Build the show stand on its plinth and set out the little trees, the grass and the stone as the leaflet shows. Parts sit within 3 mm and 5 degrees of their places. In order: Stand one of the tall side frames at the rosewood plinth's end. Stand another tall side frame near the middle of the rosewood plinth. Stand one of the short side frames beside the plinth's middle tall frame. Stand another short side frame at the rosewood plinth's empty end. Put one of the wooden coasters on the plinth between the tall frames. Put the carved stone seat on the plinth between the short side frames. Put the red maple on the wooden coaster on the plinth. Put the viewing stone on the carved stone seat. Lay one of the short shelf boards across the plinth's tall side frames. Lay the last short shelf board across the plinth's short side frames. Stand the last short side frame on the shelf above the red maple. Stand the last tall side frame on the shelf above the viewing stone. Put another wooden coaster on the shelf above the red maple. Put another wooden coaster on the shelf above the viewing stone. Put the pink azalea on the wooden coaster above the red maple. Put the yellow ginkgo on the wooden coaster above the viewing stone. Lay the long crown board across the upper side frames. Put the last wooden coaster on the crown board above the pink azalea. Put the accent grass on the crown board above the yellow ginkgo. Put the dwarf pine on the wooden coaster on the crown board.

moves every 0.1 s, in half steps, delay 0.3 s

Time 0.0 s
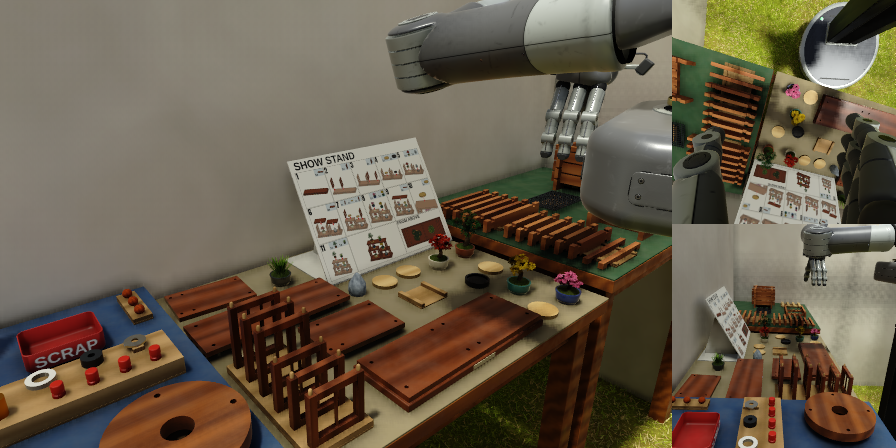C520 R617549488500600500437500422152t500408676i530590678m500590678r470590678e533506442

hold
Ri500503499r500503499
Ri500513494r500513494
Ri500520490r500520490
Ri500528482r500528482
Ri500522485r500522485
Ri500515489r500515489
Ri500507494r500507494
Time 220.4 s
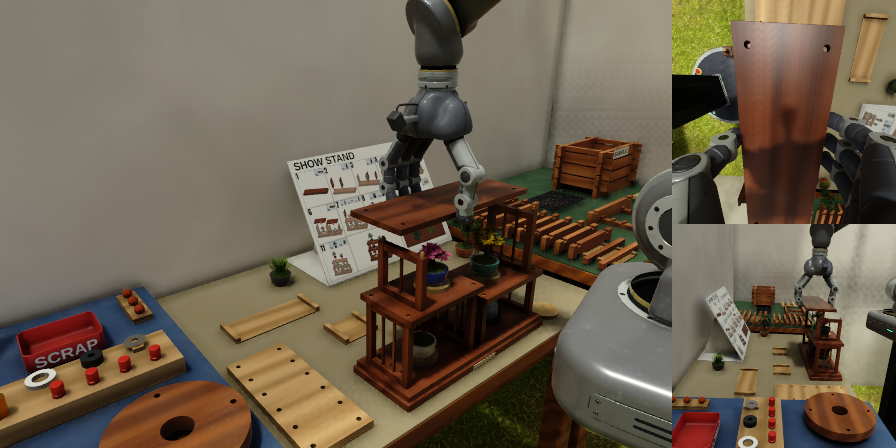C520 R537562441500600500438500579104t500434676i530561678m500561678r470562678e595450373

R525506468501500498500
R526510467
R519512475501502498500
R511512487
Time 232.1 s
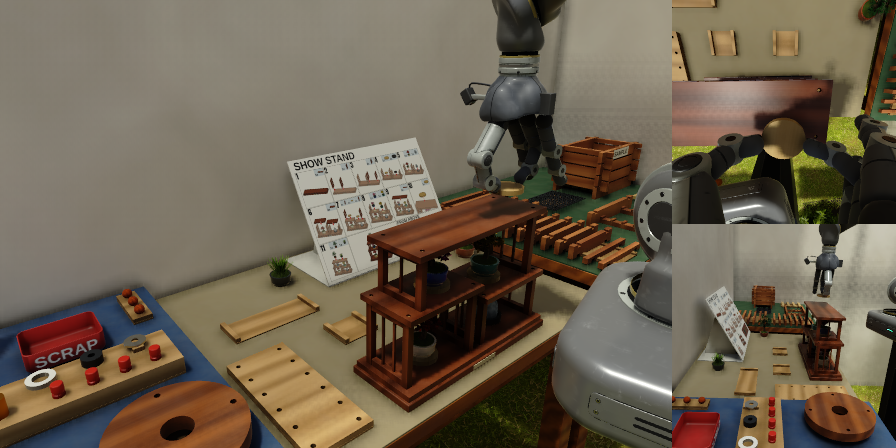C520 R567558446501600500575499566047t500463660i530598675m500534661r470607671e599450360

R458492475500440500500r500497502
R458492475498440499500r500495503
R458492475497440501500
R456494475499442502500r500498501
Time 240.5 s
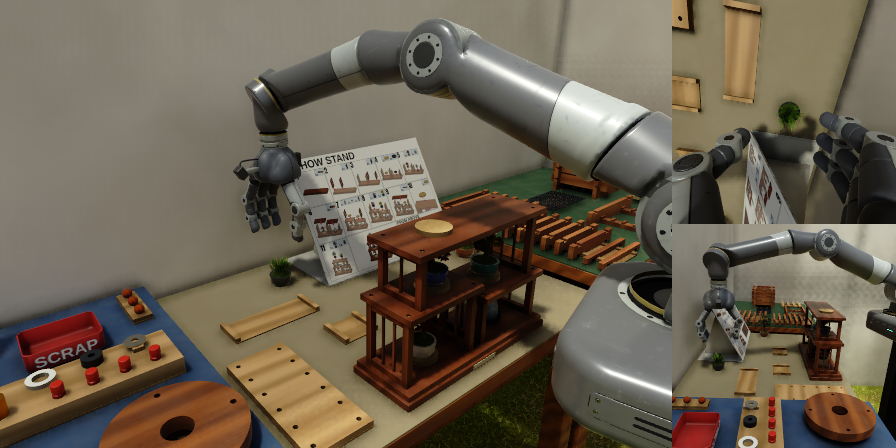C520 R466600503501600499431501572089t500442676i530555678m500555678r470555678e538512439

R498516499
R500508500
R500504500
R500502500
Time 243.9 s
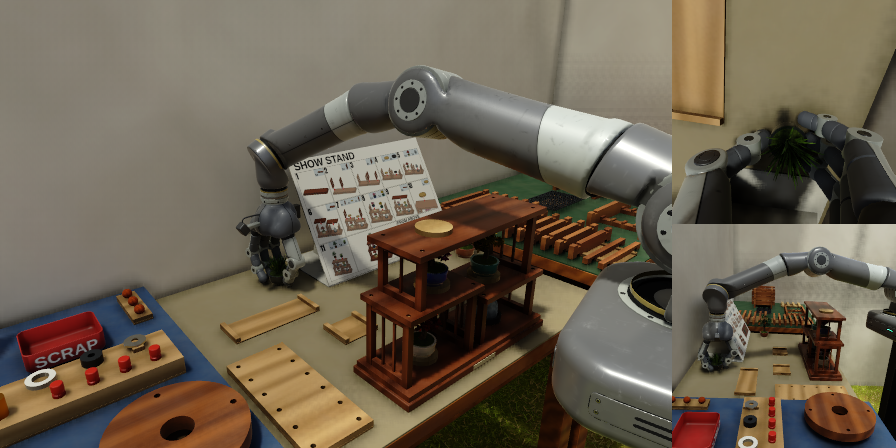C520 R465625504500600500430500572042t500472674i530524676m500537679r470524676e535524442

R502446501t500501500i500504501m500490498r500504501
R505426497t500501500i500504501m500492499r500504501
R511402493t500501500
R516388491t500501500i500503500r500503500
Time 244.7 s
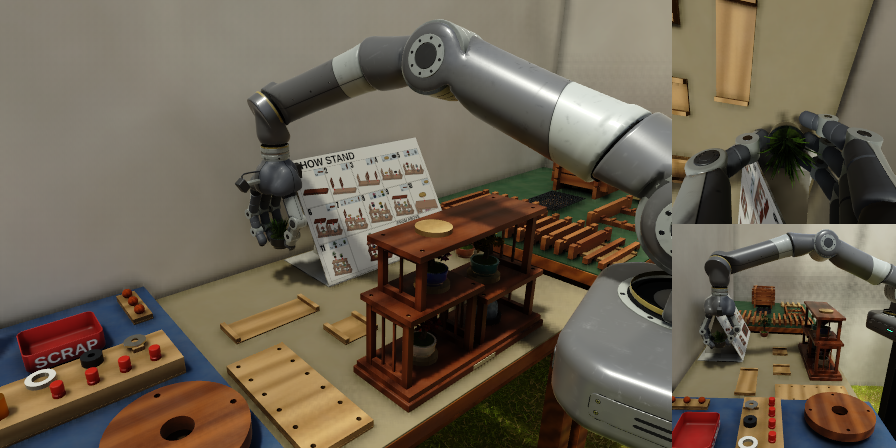C520 R468594503499600501431499572044t500467676i530529678m500535679r470529678e541506438

R542400476t500502499
R565428463499502497500
R583456454
R589478450498504499500t500503499m500494498e577412458
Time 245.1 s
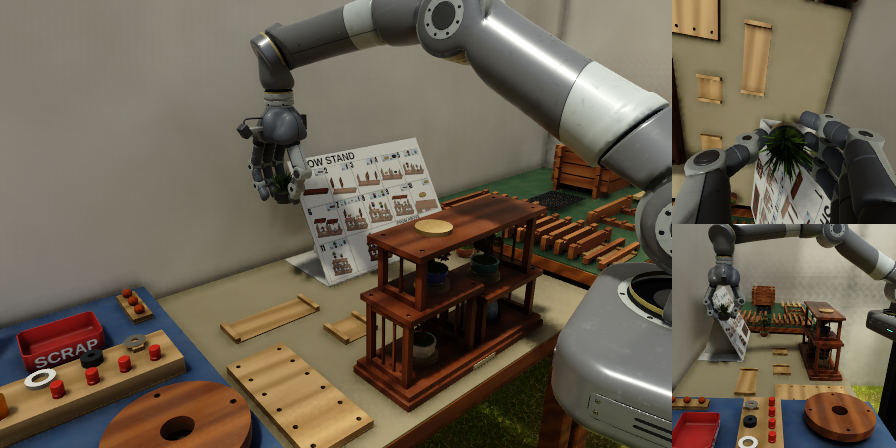C520 R473570499499600500431499572044t500467676i530529678m500535679r470529678e547492433

R596486448t500504499i500499500m500493498r500499500e579420453
R603486444498504499500t500505499e577426441
R608484437t500506499e574432430
R608484437499502497500i500499500r500499500e569440426
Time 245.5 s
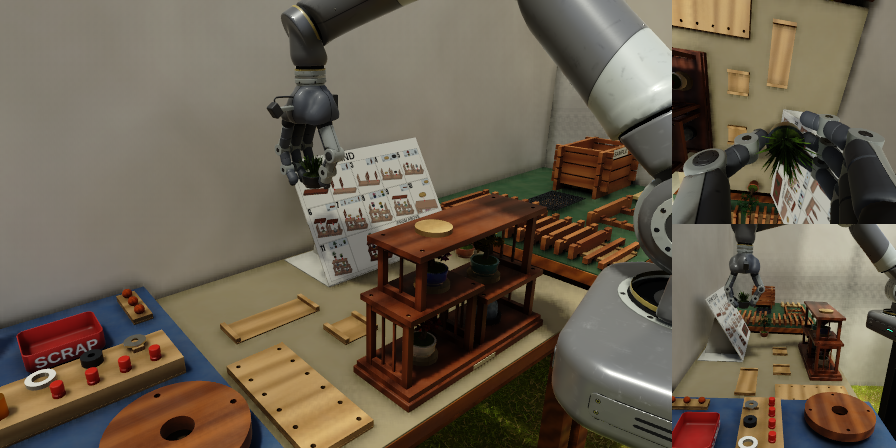C520 R493563489499600501433499574044t500467676i530529678m500534678r470529678e563471422

R609484439499504497500
R609484439t500504499m500494499
R609484439498504499500t500503499
R609484439i500501500m500494499r500501500
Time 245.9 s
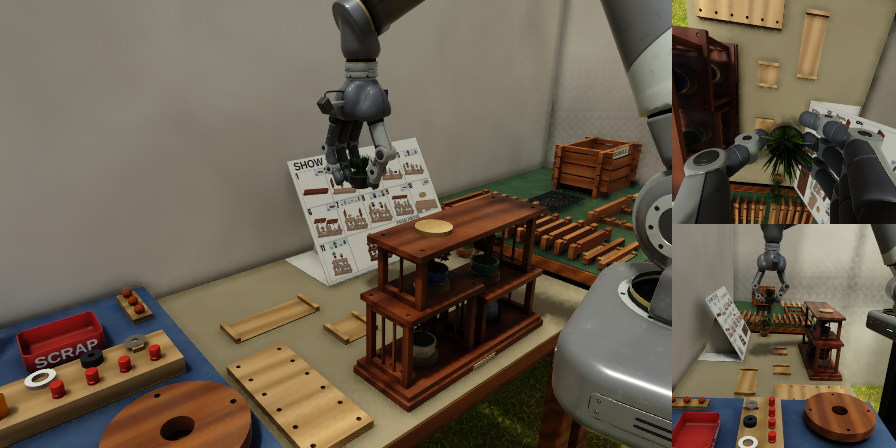C520 R516560475499600501434499576043t500468676i530528678m500534678r470528678e579457405

R606482441497504497500t500502499
R606476441m500495499
R604476442499502497500m500494499
R599476444498504499500t500505499m500493499r500499500
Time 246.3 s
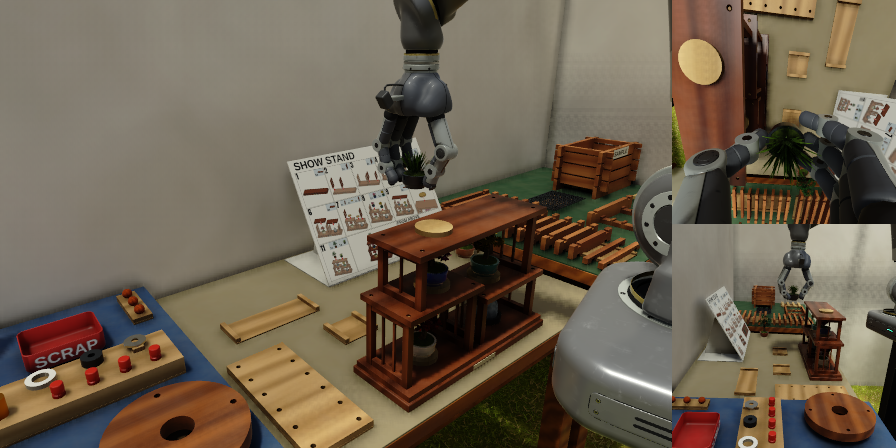C520 R540556461499600501436499577044t500467676i530528678m500534678r470529678e591450384

R575494458t500506499i500499500
R546520475t500507499m500493499
R522530492t500506499r500499500
R507526498t500505499
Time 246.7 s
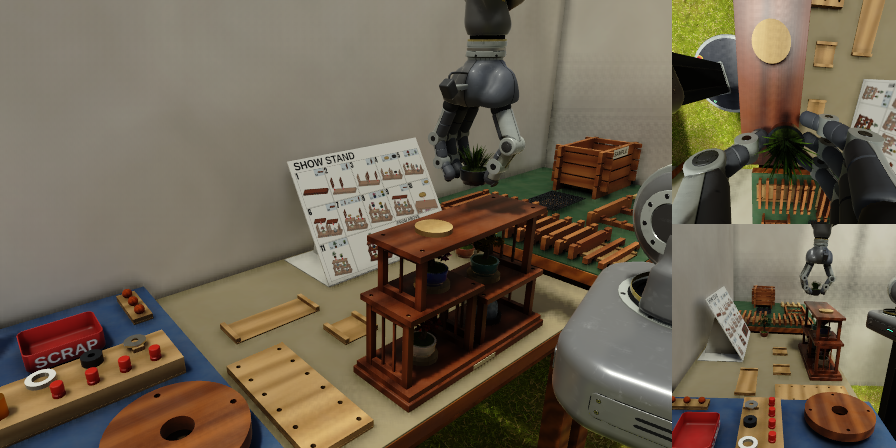C520 R561553449499600501438498579044t500467676i530529678m500534678r470528678e599450364

R500516500t500503499m500494498
R500508500t500502499i500501500r500501500
R499504502t500502500m500494499
Rt500502500m500495499r500502500
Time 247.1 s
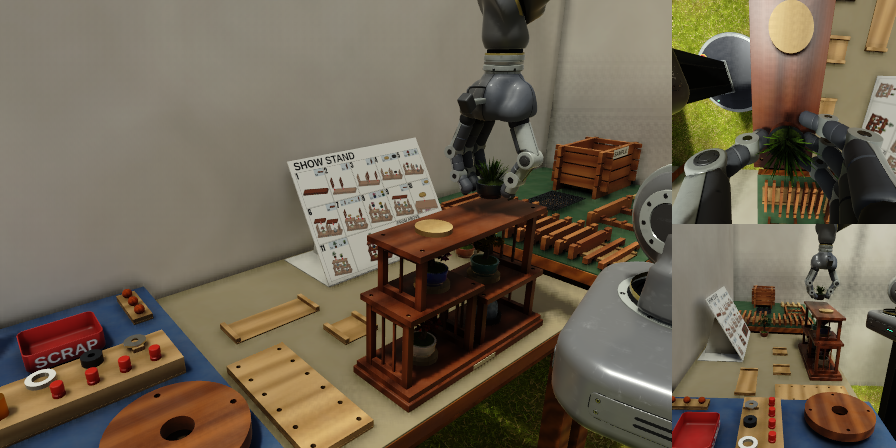C520 R564558448500600500438500579043t500468676i530528678m500535679r470527677e599449365

Rt500503499m500494499r500501500
R500498500t500505499m500493499
Rr500499500
Ri500499500
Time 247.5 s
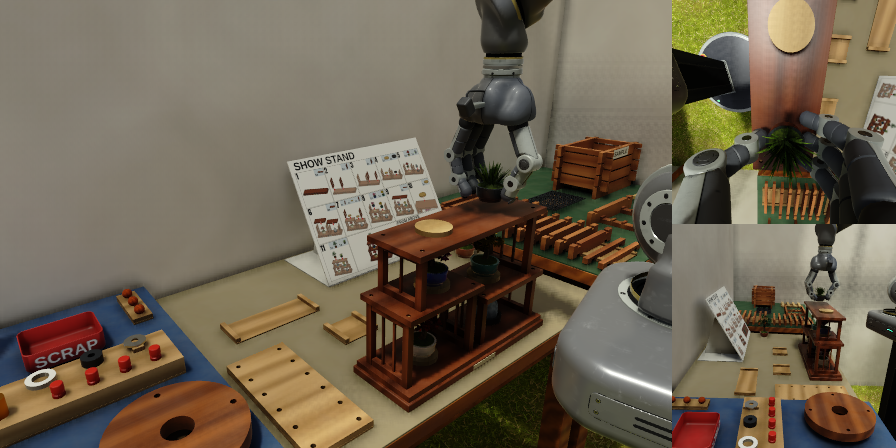C520 R564559448500600500438500579044t500467676i530529678m500534678r470529678e599449365

R500502500
R499510497t500504499m500494499
R499518496501500498500
R501518498t500503499i500501500r500501500
R500514500
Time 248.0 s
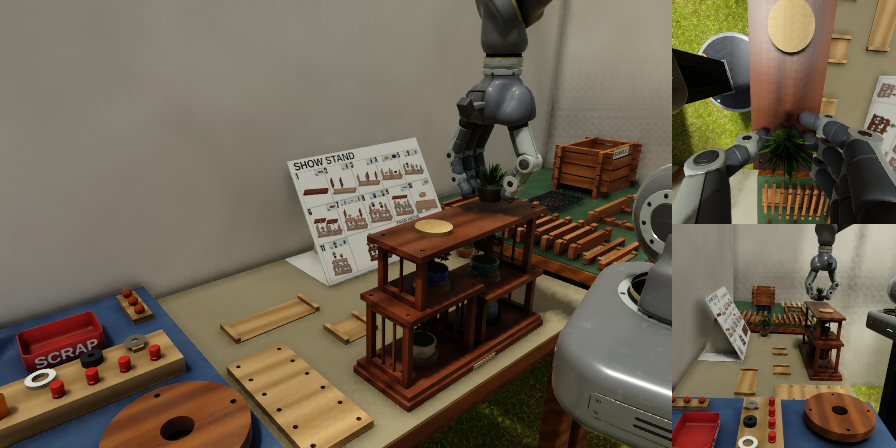C520 R564560448500600500438500579044t500467676i530528678m500534679r470528678e599449366

R500512500
R500510500
Rt500504499
Rt500505499i500499500m500493498r500499500
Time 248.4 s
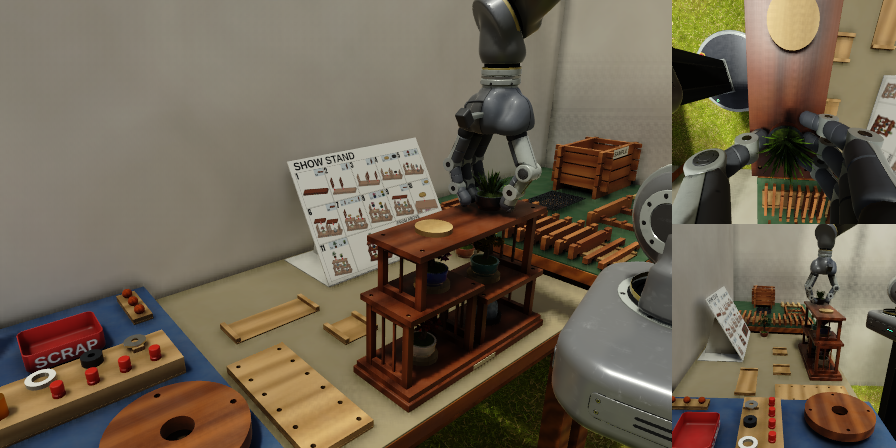C520 R564563448501600500438500579044t500467676i530529678m500534679r470529678e598449367

hold
hold
Rt500504499m500495499
Rt500501500m500499500
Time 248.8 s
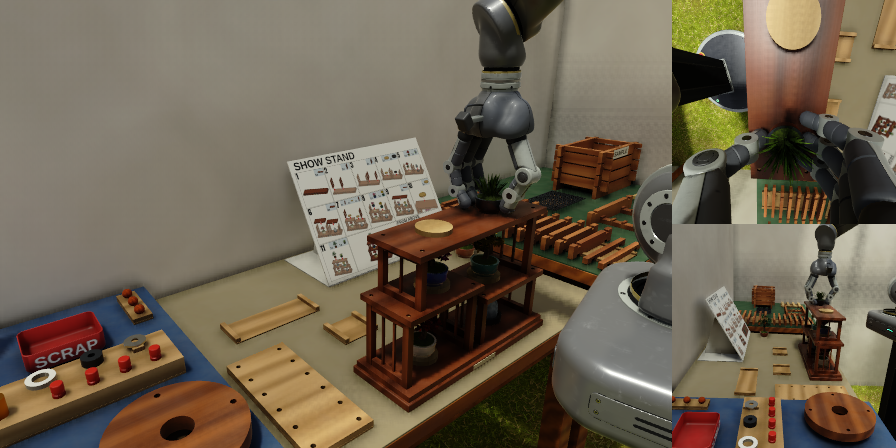C520 R564564448500600500438500579044t500467676i530528678m500534678r470528678e598449367

Rt500499500i500502500m500501500r500502500
Rt500497500i500503500m500502500r500503500
Rt500496500i500505500m500503500r500505500
Rt500495500i500506500m500504500r500506500
Rt500488500i500514501m500512500r500514501
Rt500481500i500521501m500519500r500521501
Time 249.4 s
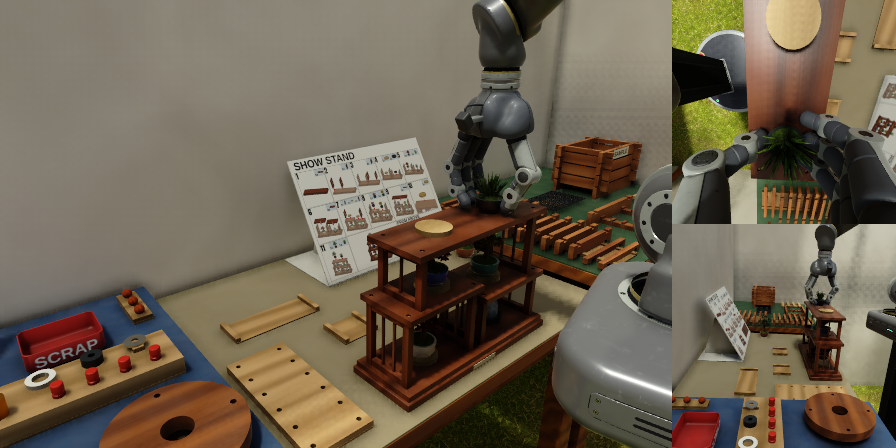C520 R564564448500600500438500579048t500465676i530531678m500536679r470531678e598449367

Rt500475499i500526500m500524499r500526500
Rt500474500i500526500m500524500r500526500
Ri500518499m500515499
hold
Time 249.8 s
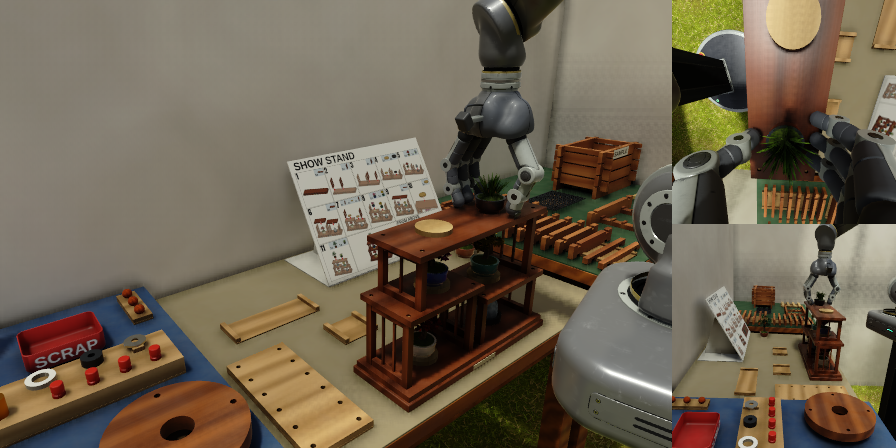C520 R564564448500600500438500579082t500448676i530550679m500554679r470551679e598449367

hold
hold
hold
hold
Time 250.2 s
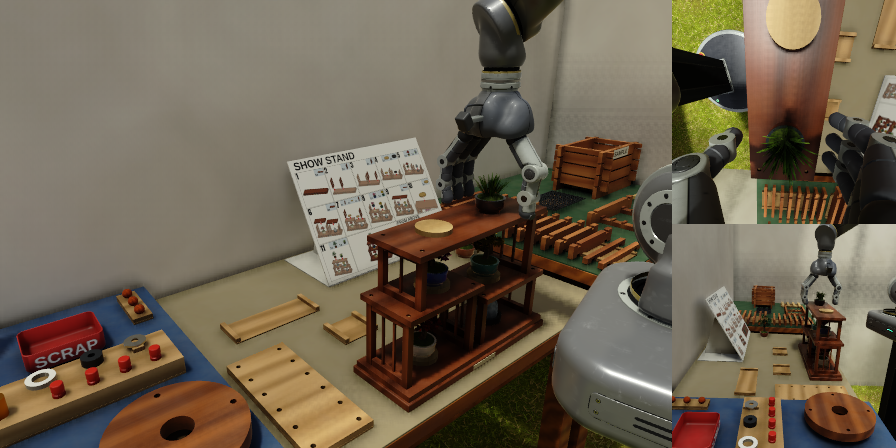C520 R564564448500600500438500579114t500431676i530568678m500568678r470568679e598449367

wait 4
R500496500
R500480500
R500460500
R500436500
R502420507
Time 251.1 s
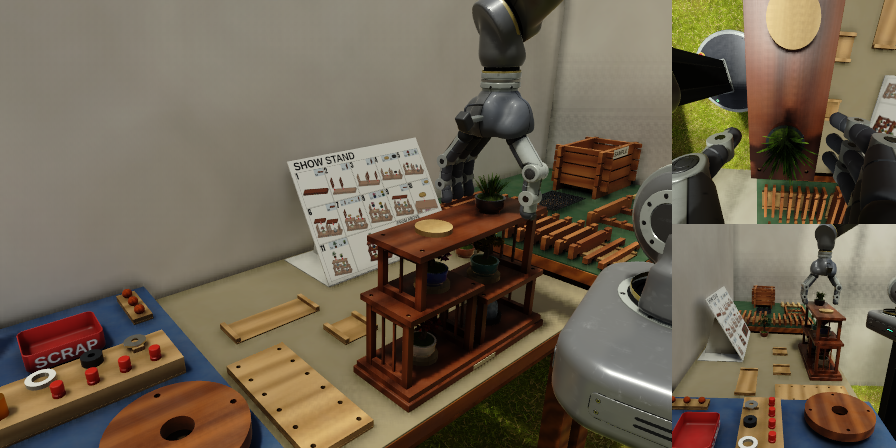C520 R564563448501600500438500579115t500430676i530568678m500568678r470568679e598449366

R506422534
R510436565
R516464598
R521494615
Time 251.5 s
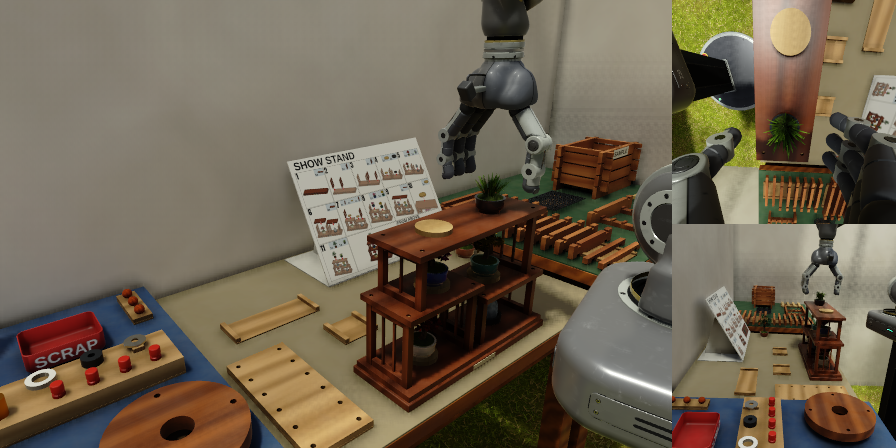C520 R564548449500600501438499578115t500430676i530568678m500568678r470568679e600450363

R522528617
R520554610
R518568603
R519572601
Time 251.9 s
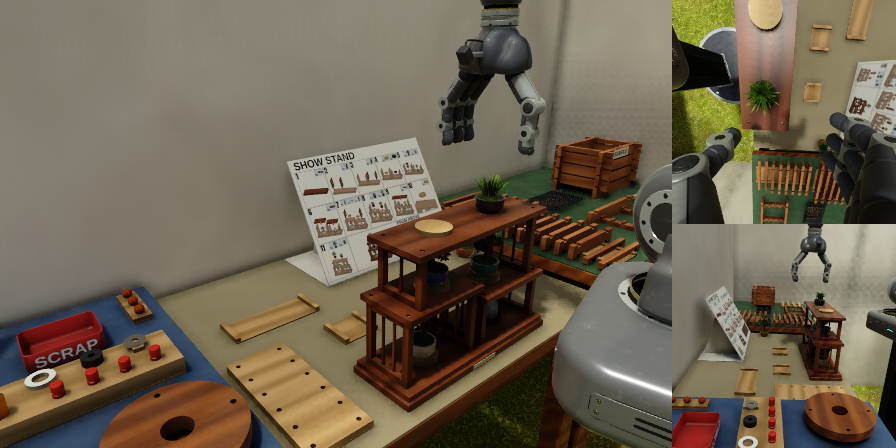C520 R567543471500600500438500579115t500430676i530568678m500568678r470568679e595450382

R518572603e495534604
R518572603e497542602
R521572602
R519572601
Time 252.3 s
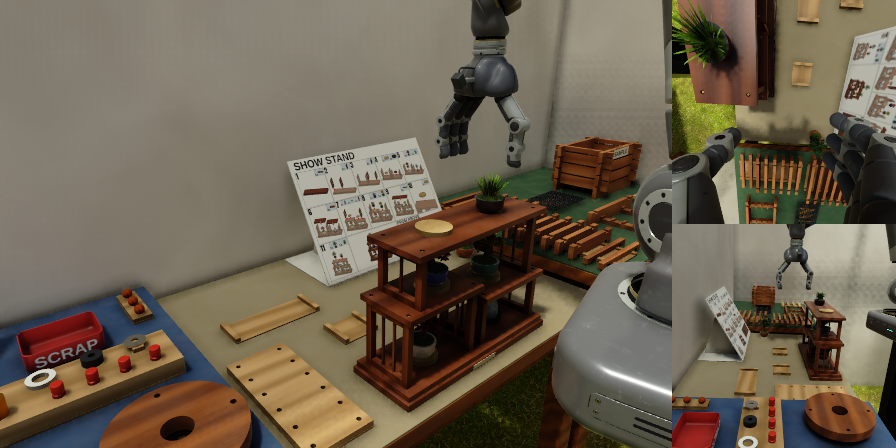C520 R571557493501600499438501579115t500430676i530568678m500568678r470568679e592456406

R517572601
R517572601
R517568594
R514562583
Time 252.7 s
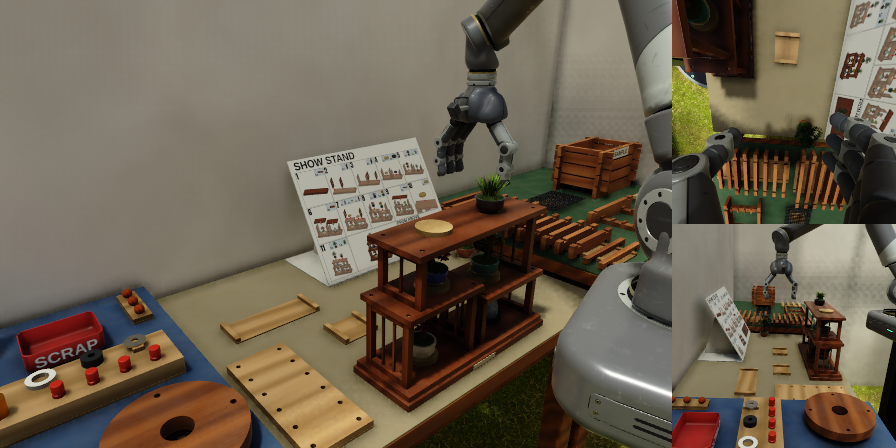C520 R575572515501600499438501579115t500430676i530568678m500568678r470568679e590468428

R513554557
R509546530
R504532512
R501520503502500501500
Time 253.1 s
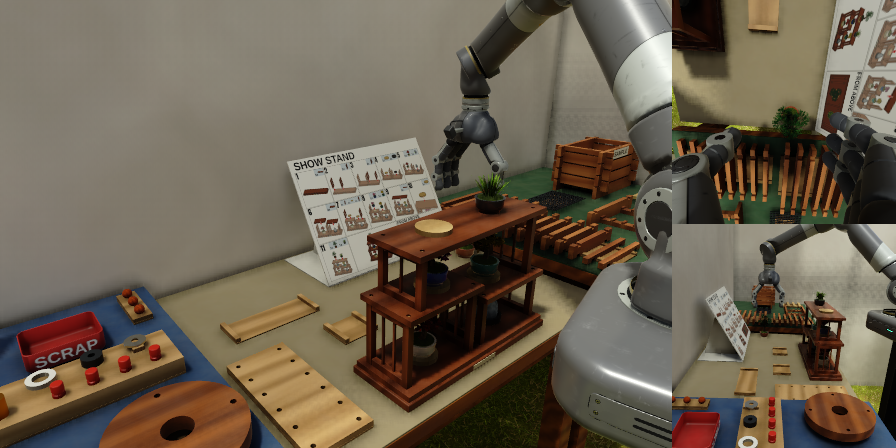C520 R578586534501600499438501579115t500430676i530568678m500568678r470568679e590483444

R500512500
R498506499
R498502499
hold
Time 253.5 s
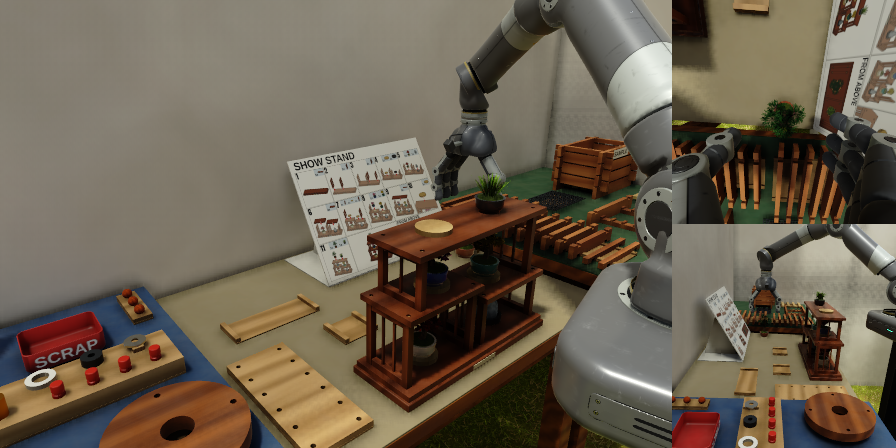C520 R579592537500600500438501579115t500430676i530568678m500568678r470568679e590486447

hold
R500516500t500507499i500494500m500494500r500496499
R497536501t500514499i500487500m500487500r500489499
R497560501499500502500i500487500m500487500
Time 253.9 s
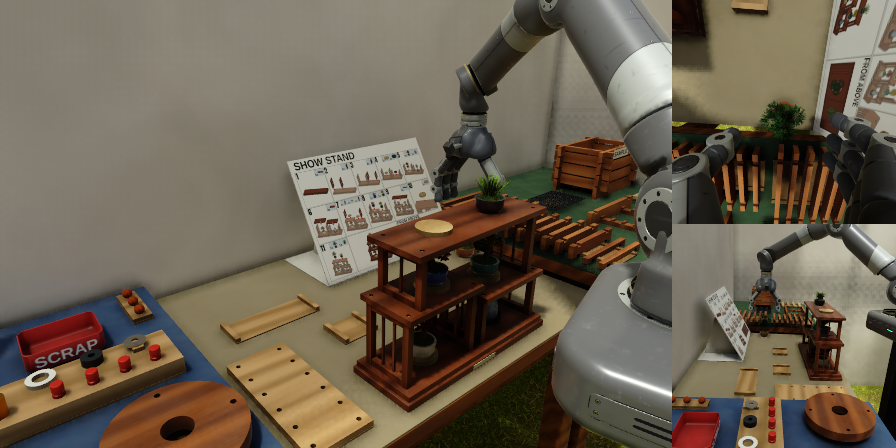C520 R579593537500600500438500579115t500430676i530568678m500568678r470568679e590486447

R498576499t500508500i500487500m500487500r500488500
R501588498i500487500m500487500r500487500
R500590500t500503500i500488500m500487500r500487500
R500576500t500505500i500490500m500489500r500488500
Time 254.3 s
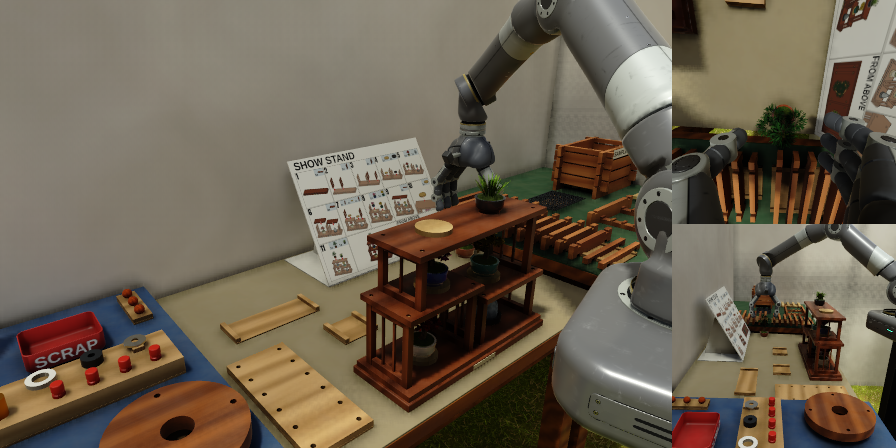C520 R579603537500600499438500579092t500441675i530557678m500557678r470559678e590491450

R500556500t500508500i500495500m500495500r500495500
R501536498t500512500i500496500m500497500r500495500
R500520500t500502500i500499500r500499500
R500508500t500509500i500494500m500493500r500493500
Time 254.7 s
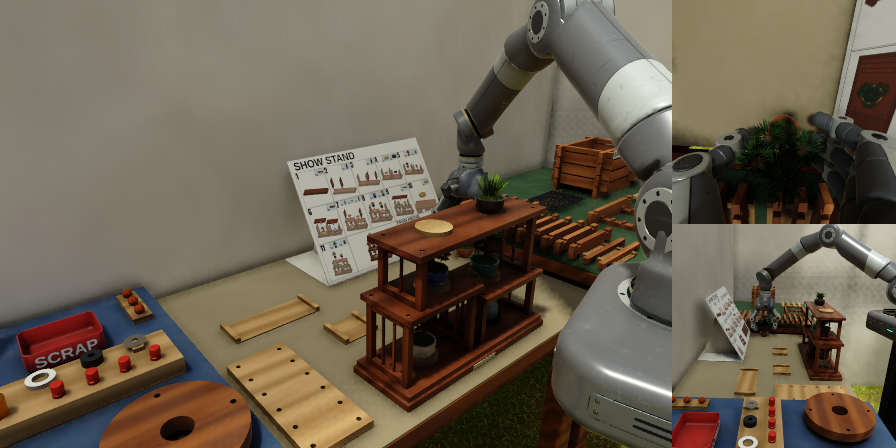C520 R579620537500600499438500579075t500445676i530544678m500543678r470544678e590499455

Rt500502500i500496500m500496500r500497500
Rt500504500i500495500m500495500r500496500
Rt500503500i500495500m500496500r500496500
Rt500504500i500496500
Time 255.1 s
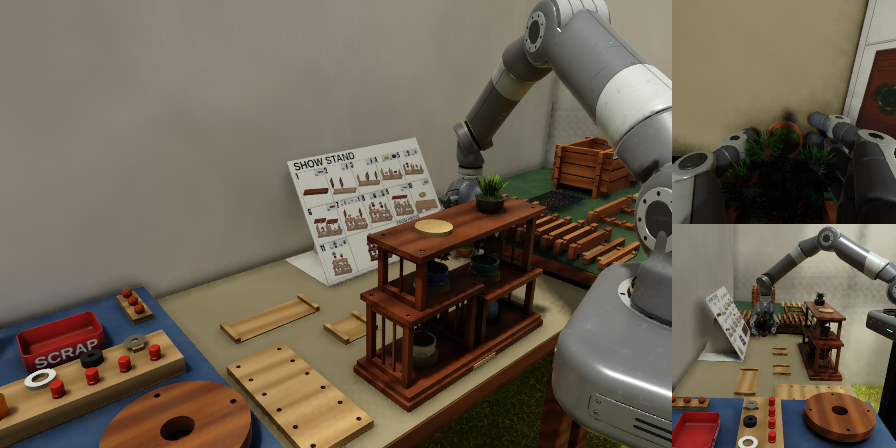C520 R579624537499600500438500579063t500453676i530540678m500539678r470540678e590500456

Rt500512500i500489500m500489500r500489500
Rt500499500i500489500m500490500r500488500
Rt500503500i500499500m500499500r500499500
Rt500510498i500499499m500495498r500499499
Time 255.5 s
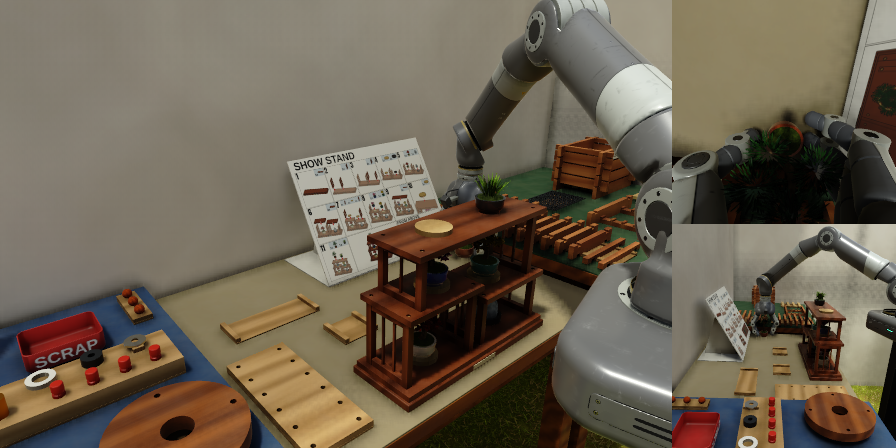C520 R579624537499600500438500579055t500456676i530535678m500535678r470536678e590500456

Rt500522494i500496497m500491496r500496497
Rt500522493i500492497m500488496r500493497
Rt500521494i500488497m500480495r500488498
Ri500491499m500478495
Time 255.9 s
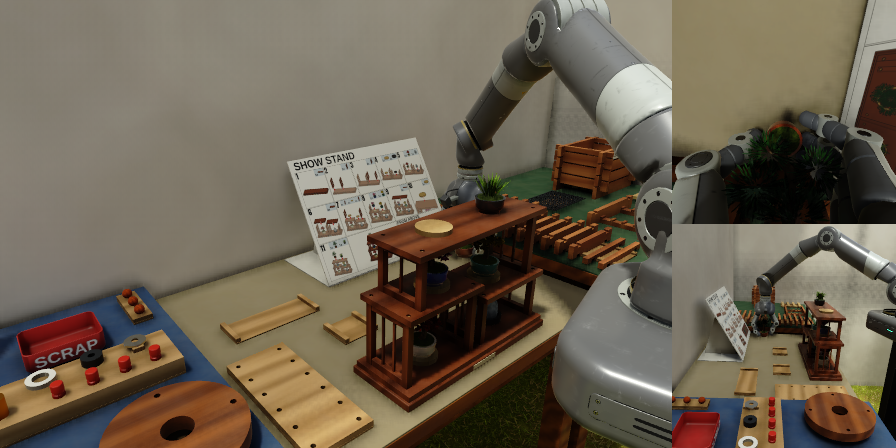C520 R579624537499600500438500579046t500463675i530529678m500532678r470530677e590500456

R500498500m500477495
R500494500t500520494i500496500
R500482500t500521494m500478494
R499470497t500516496i500499501m500481495r500502501
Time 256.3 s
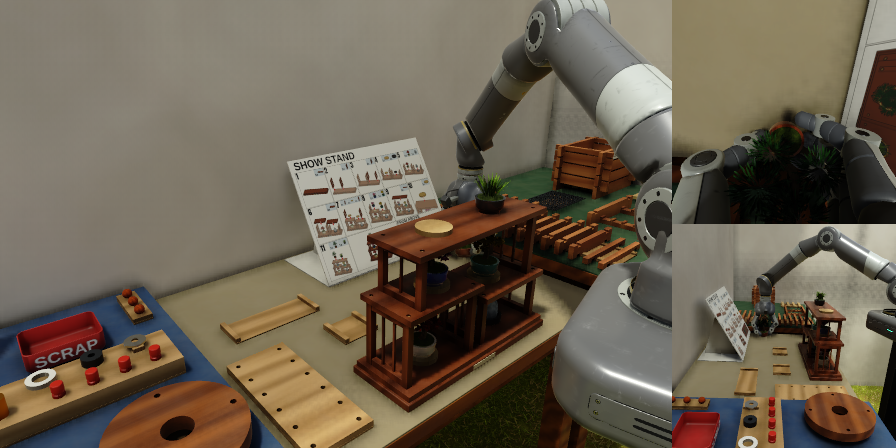C520 R579624537499600500438500579042t500467674i530521675m500533678r470518675e590500456

R495452490t500514497i500500501m500482495r500503501
R491436478
R484422454t500515496i500498500r500501500
R476416433t500518495i500496499m500480495r500499499
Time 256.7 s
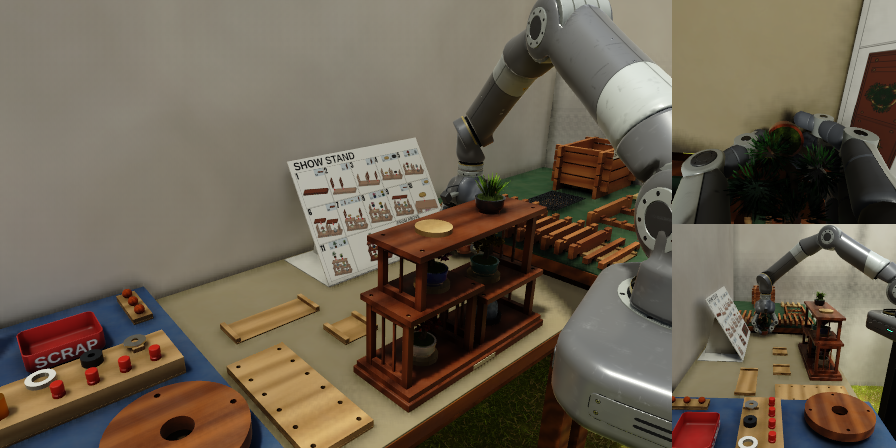C520 R578620537499600500438500579042t500467675i530522676m500532678r470518675e590496454

R471412423t500520494i500494499m500479494r500497499
R469412422t500521493i500494498m500478494
R469412422
R472410421i500496499
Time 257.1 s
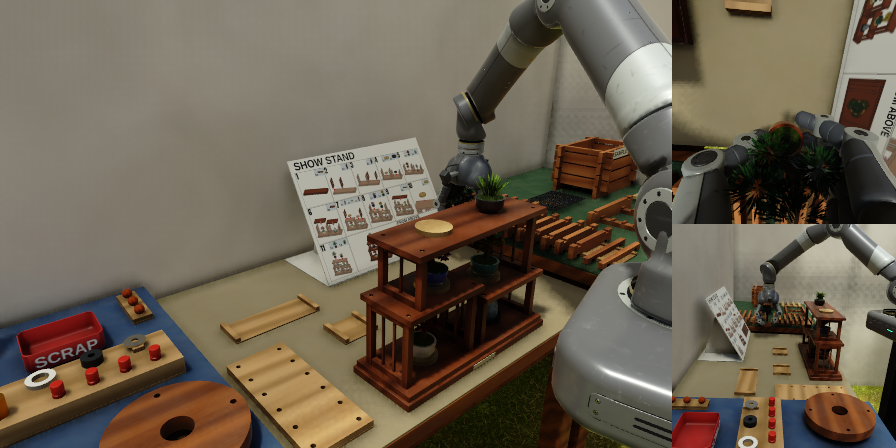C520 R574603526499600501438499579042t500467675i530523676m500532678r470519675e588479440

R472410421
R469410422
R467410422
R469410422
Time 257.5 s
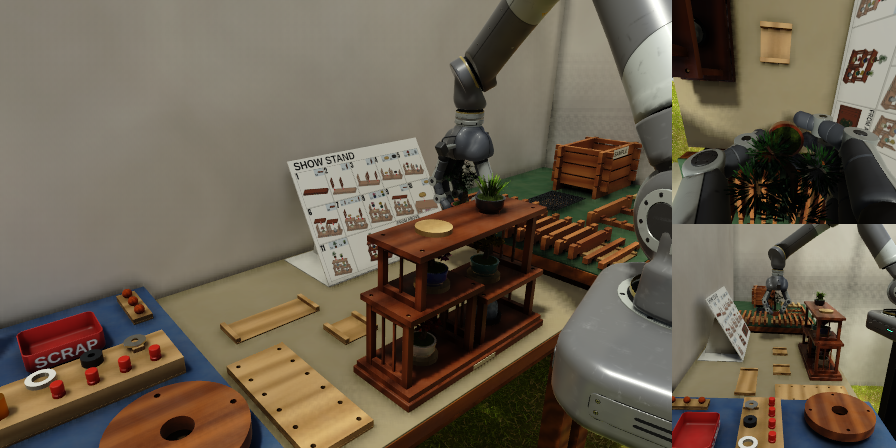C520 R568583508499600501438499579042t500467675i530521675m500532678r470518675e588464421

R469410422
R469410422
R469410422
R470414420
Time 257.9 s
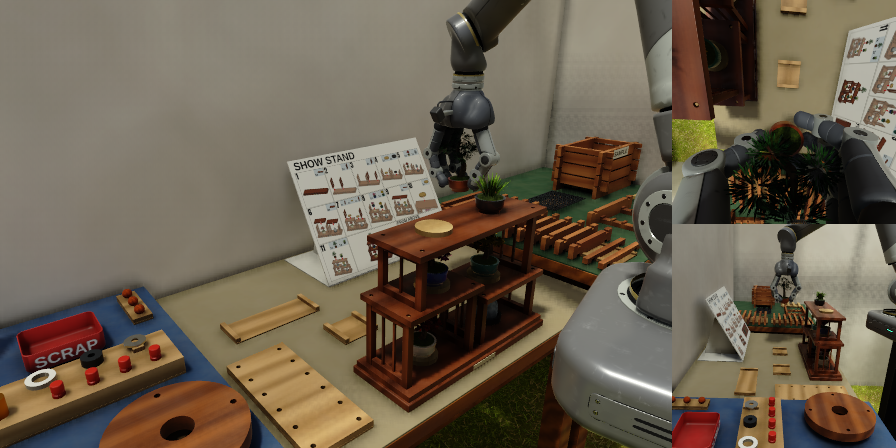C520 R561563491499600501438499579042t500467675i530521676m500532678r470518675e590455401

R465432410
R460452398i500498500m500477493r500499499
R457474391
R455492388
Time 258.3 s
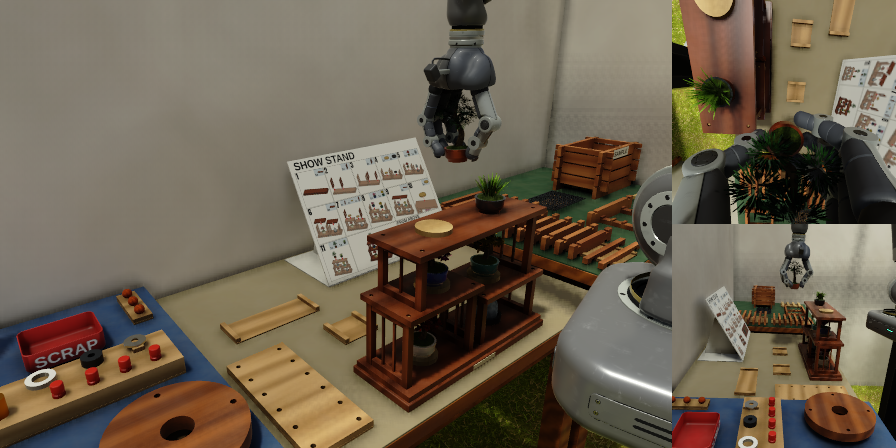C520 R555544473499600501438499579042t500467675i530521676m500532678r470518675e593450383

R457510389
R457524391
R460534398498500499500e511502453
R467542411
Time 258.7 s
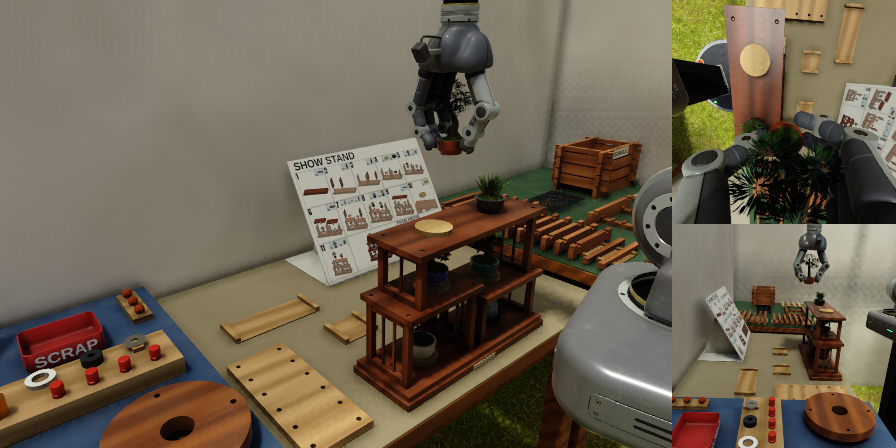C520 R545540449499600501438499579042t500467675i530522676m500532678r470517674e599450366

R479546442
R490546473
R496536492
R498524499
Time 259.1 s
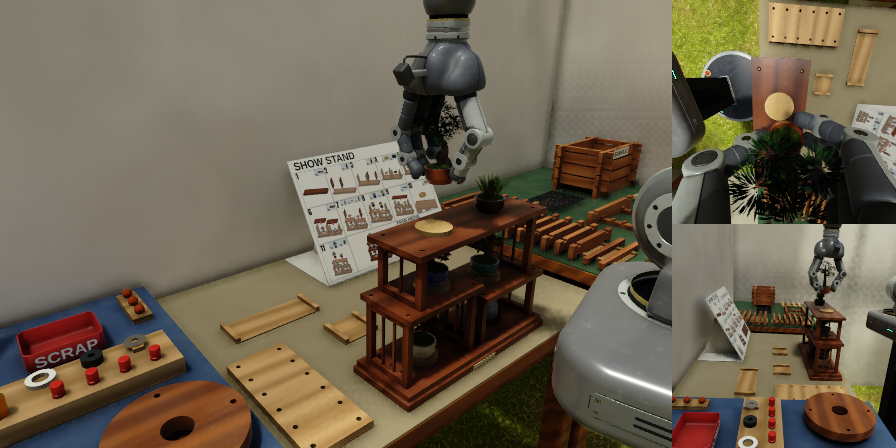C520 R537548428500600501438500579042t500467675i530522676m500532678r470517674e601450359

R500512500
R500506500
R500502500
hold
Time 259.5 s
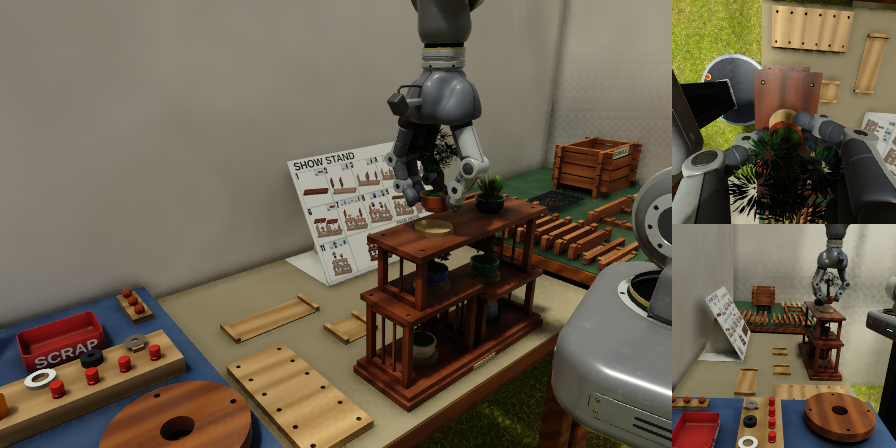C520 R536556427500600500438500579042t500467675i530522676m500532678r470517674e600450361

hold
R501510503503500503500
R501522503504500506500
R502520501
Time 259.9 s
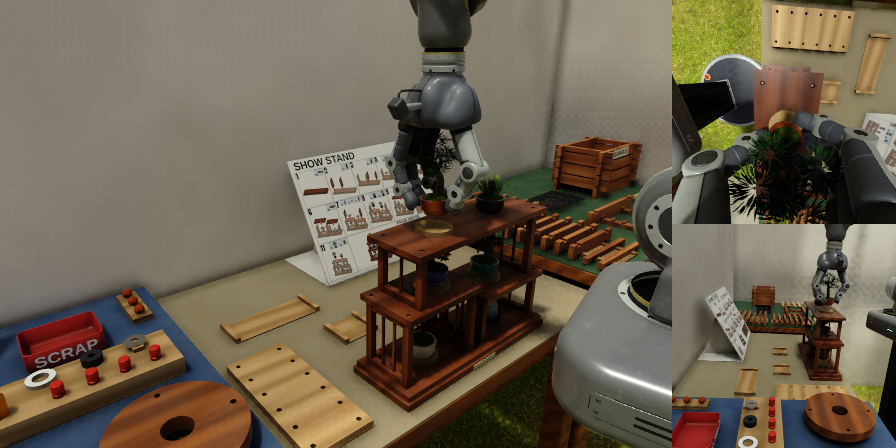C520 R536556427500600500438500579042t500467675i530522676m500532678r470517674e600450361

R500514500
R500512500502500501500
R501512498
hold
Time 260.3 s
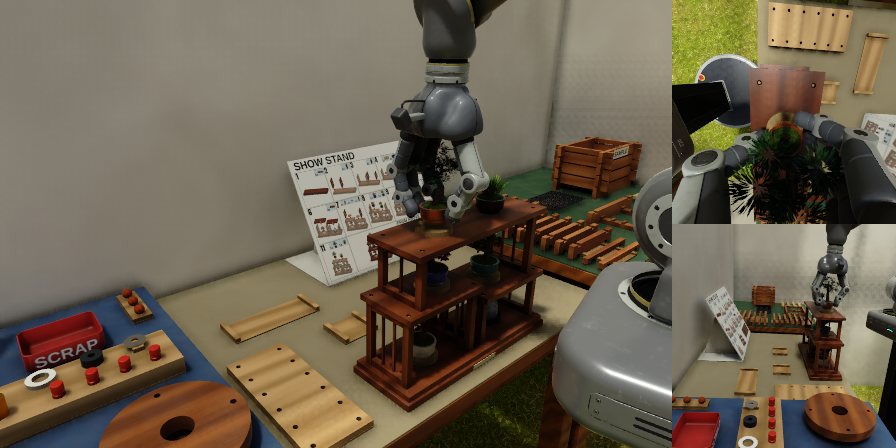C520 R536560427497600502438497579042t500467675i530522676m500532678r470517674e600450361

Ri500498500m500476492r500499500
hold
hold
Rt500511497i500498500m500488497
Rt500499500i500499500m500500501r500500499
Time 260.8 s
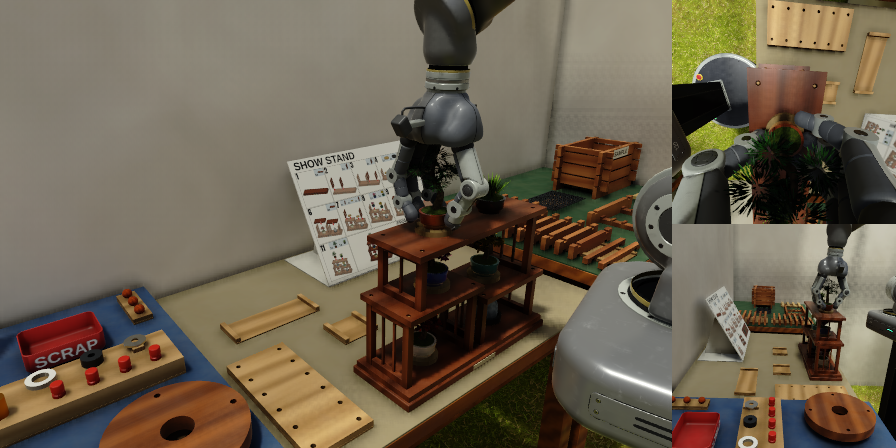C520 R536562427497600503438496579043t500466675i530522676m500533679r470517675e600450360

Rt500498500i500501500m500501500r500502500
Rt500497500i500503500m500502500r500503500
Rt500497500i500504500m500503500r500505501
Rt500492500i500513500m500507499r500514501
Rt500482500i500525501m500515499r500524503
Rt500470500i500531501m500521500r500532503
R499500502t500468500i500530501m500525500r500531503
